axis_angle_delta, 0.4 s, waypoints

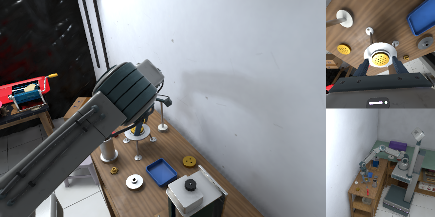R 466 443 110, -28 9 -96, -33 -95 1, 68. Camera 335 -227 676, 28 76 -58, 93 -36 -4

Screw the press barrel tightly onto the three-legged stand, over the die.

position: -4.2 -0.7 5.9; rotation: 0.03 -0.31 0.95 21.0
